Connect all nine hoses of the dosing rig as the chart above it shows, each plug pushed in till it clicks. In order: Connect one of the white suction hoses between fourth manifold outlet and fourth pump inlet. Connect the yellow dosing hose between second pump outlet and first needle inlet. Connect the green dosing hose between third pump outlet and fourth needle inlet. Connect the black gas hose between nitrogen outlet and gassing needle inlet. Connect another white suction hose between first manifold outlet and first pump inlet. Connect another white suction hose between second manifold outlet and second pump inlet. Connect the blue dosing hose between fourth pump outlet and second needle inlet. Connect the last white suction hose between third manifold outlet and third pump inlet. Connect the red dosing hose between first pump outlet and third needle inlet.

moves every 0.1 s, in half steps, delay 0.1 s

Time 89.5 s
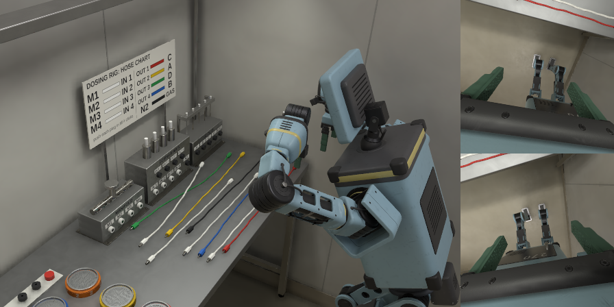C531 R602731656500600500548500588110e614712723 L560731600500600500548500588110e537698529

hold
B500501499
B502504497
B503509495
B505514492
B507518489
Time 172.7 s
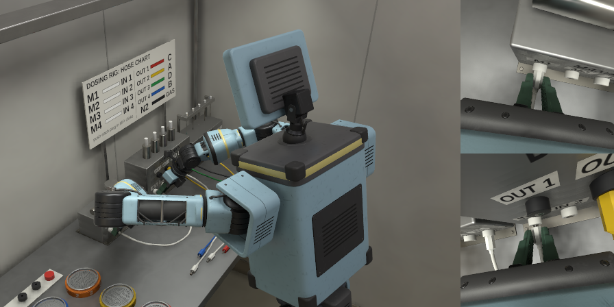C531 R444797660446584505546524586015e545730672 L412799601458588522547501588015e430712523

R471502518 L493500505
R475500517 L495498505
R487500509 L499498504502502502500
R502500502 L504498501
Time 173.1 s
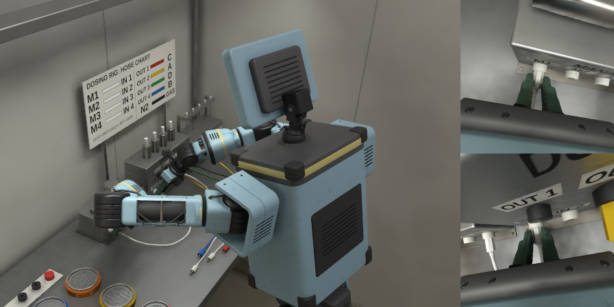C531 R443797660448585504546524586015e544730672 L412799601457587523547500588015e430712522

R506500499e511492514
hold
hold
R504500497500500500512 L502498500502500502512
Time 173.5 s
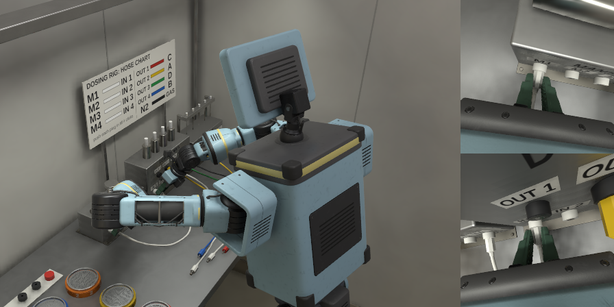C531 R443797660445583506545524586015e545729673 L412799601457587523547500588015e430712522

hold
hold
hold
R500496500 L502498498
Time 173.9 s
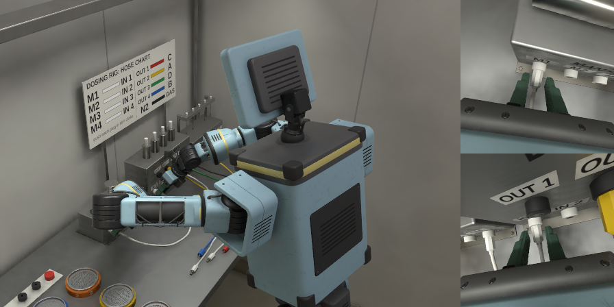C531 R444797660445583506545524586027e546729673 L412798601456587524547499588027e430712521

R512478500 L509482494
R528456498 L520464488500498500500e501478485
R544434495 L537456480498488500500
R554422493500502500500 L550460476498476500500
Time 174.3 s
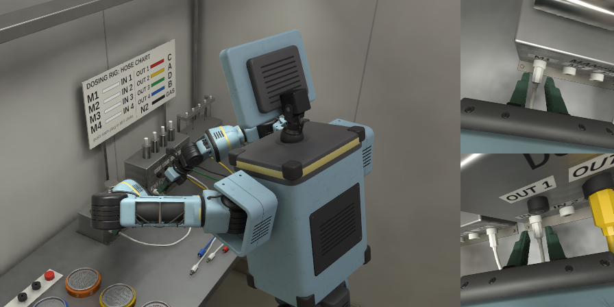C531 R446793660445583506545524586027e548726677 L414795599456587524547499588027e430710519

R563420498502508498500e547442540 L550470476500468500500
R570428502503514495500e545442532 L547482478500466500500
R571448508507522493500e535452522 L545486479500468500500
R568468515508530490500 L547490478500468500500
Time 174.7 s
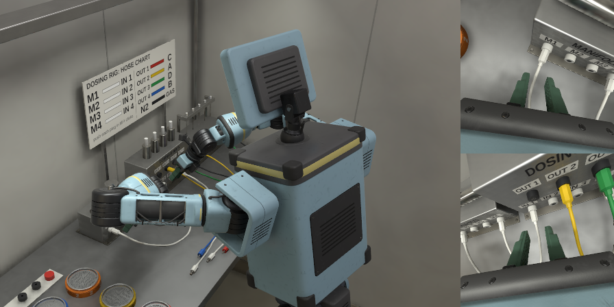C531 R462775659447584512552521583027e560712686 L426787594451586513524500597027e430707521

R564486516510534488500 L547494478500466500500
R560492516510534488500 L545494481500468500500
R559498519510536488500 L545496479500468500500
R559502521508536488500e500484500 L547498478500468500500
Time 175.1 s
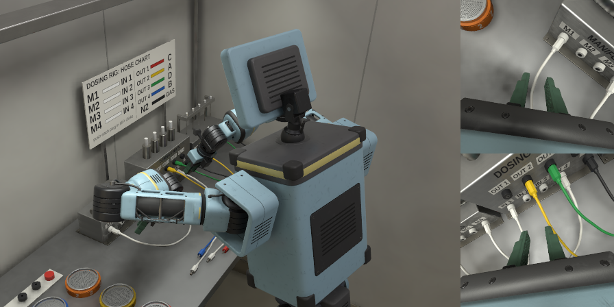C531 R474772663457586528570512571027e562709687 L435786590450586502503499600027e430708526

R561504520508536490500e504486501 L547500478498466498500
R564506522506536491500e509494504 L547502478498466498500
R566514525505536493500e518502511 L549504480500468500500
R571522531503536495500e525510515 L551510478500468500500
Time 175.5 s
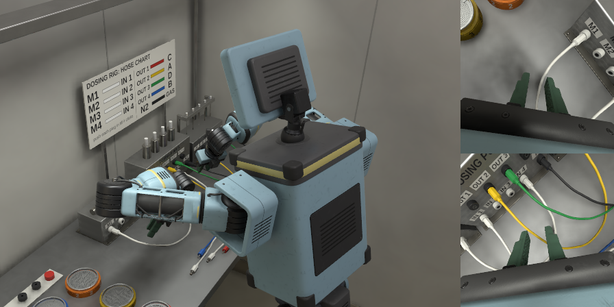C531 R487772667473587542587502550027e563706688 L445785585451587489478500597027e430710533

R573524530502536498500e532512518 L549508480500468500500
R574526532500536500500e538514517 L549508478500466500500
R574528534500536500500e542516518 L551508478500466500500
R574528534500538500500e542516516 L551508478500466500500e507506533
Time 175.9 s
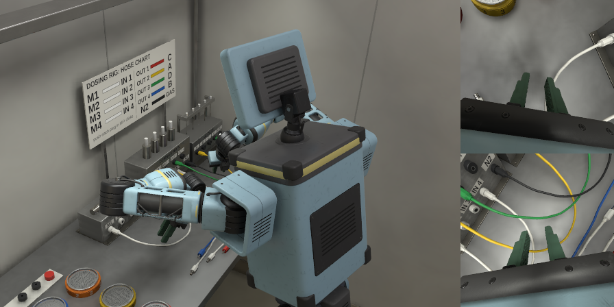C531 R503778674488587549597500524027e570709691 L456788580455587477454500589027e431714540

R576532532500538498500e542520516 L551512478500468500500e507498537
R574526532500536500500e546516515 L549508480500468500500e508500531
R575528530500536500500e547516513 L551510480500466498500e508504529
R573528530500536500500 L551510478500466498500e508500529
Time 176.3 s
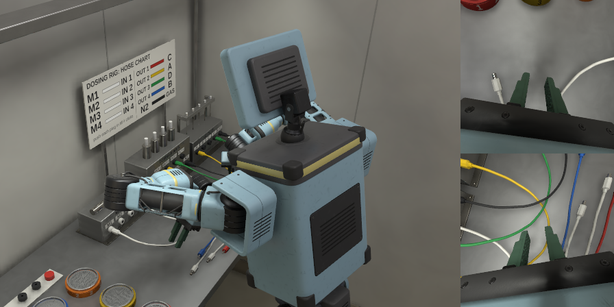C531 R522784682504587550600500493027e582713696 L469790575463587466432500573027e433716549

R573530528500538500500 L548512476500468500500e507506523
R568530525500538500500 L544516477500468500500
R562534514500536500500 L542522475500466500500
R554538505500536500500 L538526474500468500500
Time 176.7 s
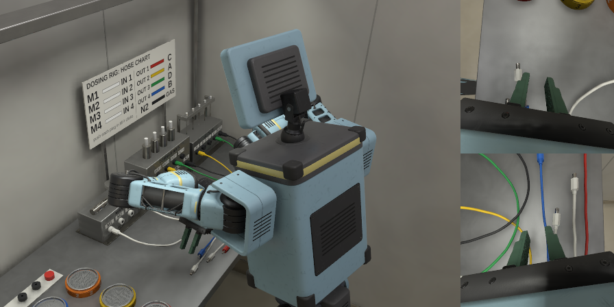C531 R537791688517587547594500465027e592718697 L479793570473587458416500554027e434719552

R541532500500530500500 L530524478500474500500
R526524497500522500500 L521520484500480500500
R512514498500512500500 L511512492500488500500
L502504498
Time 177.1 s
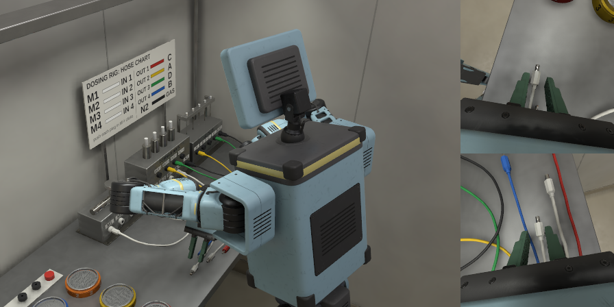C531 R545797688527587542585500447027e595722697 L485798566481586453407500537027e435724552

hold
hold
R503518505 L498522498500502498500
R505534513500498500500 L493544497
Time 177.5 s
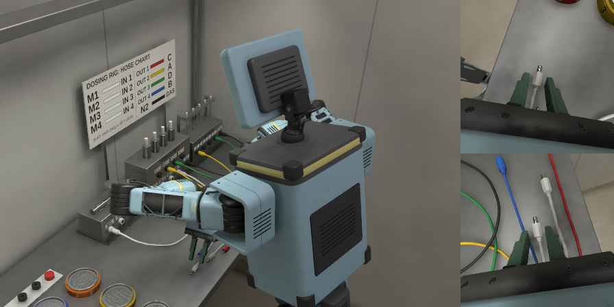C531 R545798688527587542584500446027e595722697 L485798566481586453407500537027e435724551

R505536513e500510500 L493544497500502500500
R503526505 L496530499
R502514502 L498516498502502500500
hold
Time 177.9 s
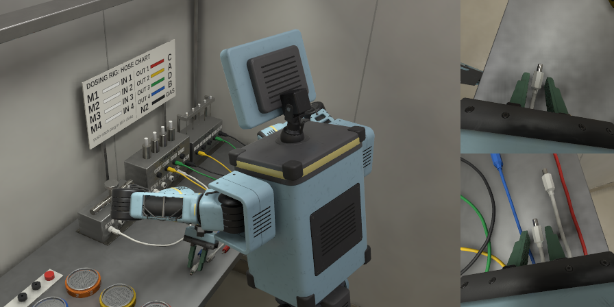C531 R546805690527587542585500447027e595725697 L484806565481586454408500538027e435729551

R500500500
R500500500500500500473 L502500500500500500473
hold
R500500500 L500500500
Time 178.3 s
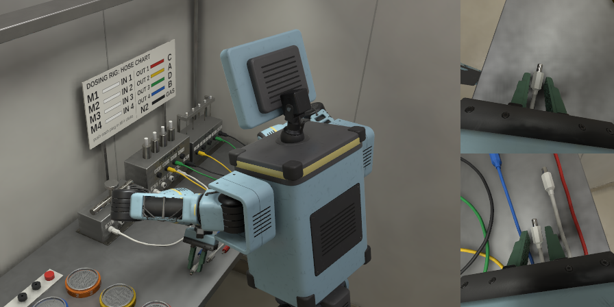C531 R546805690527587542585500447022e595725697 L484807565481587454408500538017e435729550

hold
R500496498 L500496502
R497476495 L503476504
R495456493 L504456507e498470509
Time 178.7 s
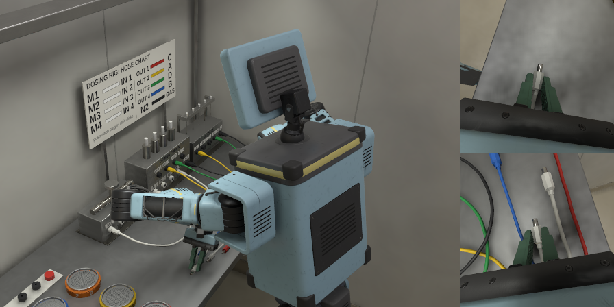C531 R546805690527587542585500447015e595725697 L484806565481587454408500538015e435729551

R495466495 L501466506
R500488498
L500500500
hold
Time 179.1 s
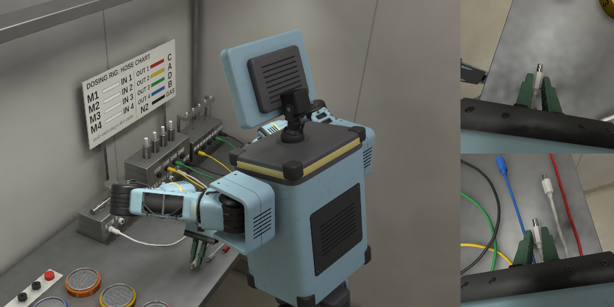C531 R545798689527587542585500447015e595722697 L484800566481587454408500539015e435725551

R498498500500498500500 L498498502500502500500
R488490502500492500500 L491490508500508500500
R476480503500482500500 L481482516500518500500
R462468504500474500500 L470472524500528500500
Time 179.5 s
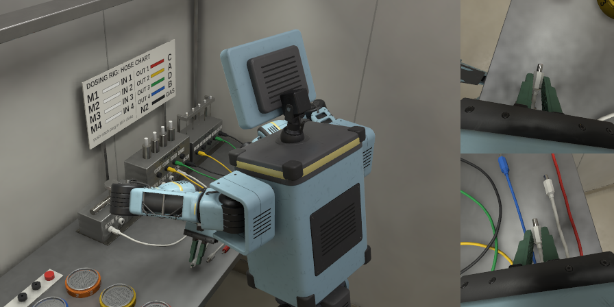C531 R544797690525586544587500451015e594721698 L483799567479587455410500543015e435723552

R454460505500466500500 L461464530500534500500
R450458506500464500500e485468499 L458462533500536500500
R450460504500464500500e484468499 L458466533500538500500
R451466498500466498500e481474498 L458472533500538502500
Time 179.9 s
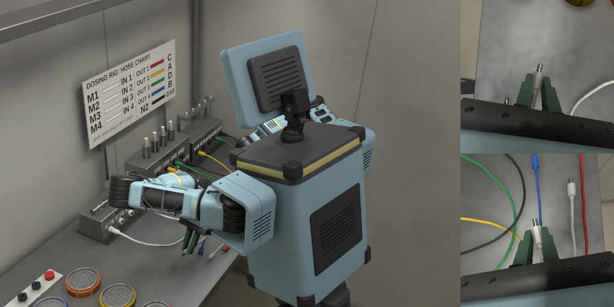C531 R534788691513586549597500474015e591714697 L475791574468587462423500564015e434715552

R452474493500468498500e479482498 L457478531500538500500
R449474490500470500500 L456482533500538500500
R450480485500470500500 L456488533500538500500
R445480482500470500500 L457490531500536500500
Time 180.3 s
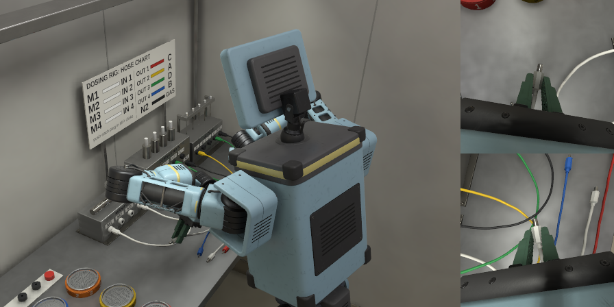C531 R523783689502586550600499498015e586711697 L465787581459587472445500584015e433709550

R444486476500470498500 L461494528500532500500
R439488471502468498500e459488488 L468498525502526500500
R431486469502464500500e454484485 L471498520502522500500
R428484467502462500500 L475498517500520500500
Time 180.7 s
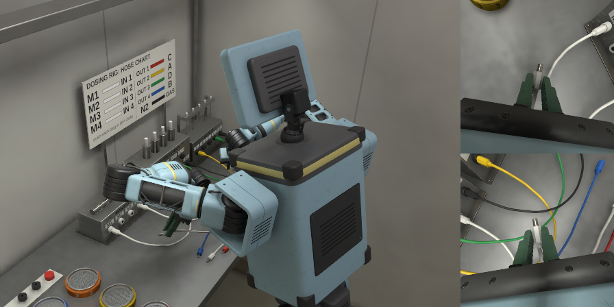C531 R510779683490586550597498522015e577708694 L457786587454587483465500594015e433706546

R430486467502462498500 L477500517500520500500
R430484465502462498500 L475498519500522500500
R430486465500464498500 L475498519500520500500e500486490
R430486465500464498500 L475498519500520500500
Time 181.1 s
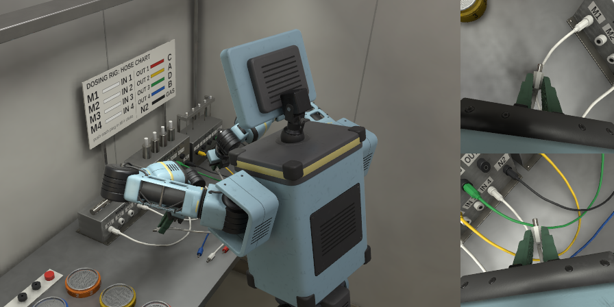C531 R497777677479586547589496546015e570707691 L452785590452587489479500598015e432705544

R430486465502462500500 L477498519502520500500
R430488465502462500500e461490479 L477500517500520500500
R432486467502464498500 L475500519500522500500
R439486469502466498500 L470500522500526500500
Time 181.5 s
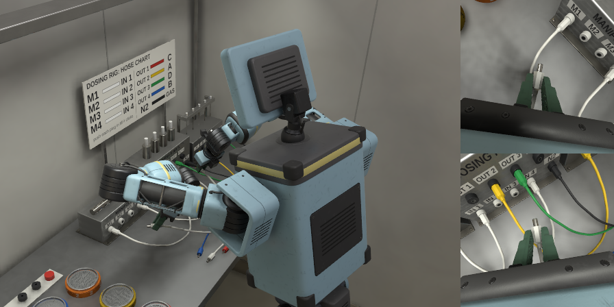C531 R479773668466586539570495571015e560705686 L446785595450587498496500600015e432703540

R444492473500470500500 L463498528502532500500
R449504478500474500500 L460502533502534500500
R452514485502478498500 L456510533500536500500
R454536495502484498500e472520481 L454520534500536500500
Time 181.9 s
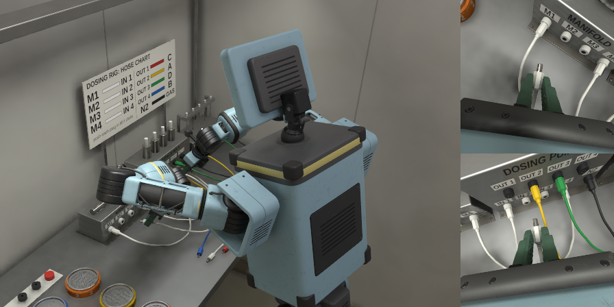C531 R467773663459586532553494585015e554707682 L438786601452587510520500598015e431702535

R456560505500488500500e471534479 L456530533500534500500e496526480
R461580518e476550480 L459540529500530500500e495534487
R467588527e478556480 L460542526502524500500
R480580531 L467542521500514500500
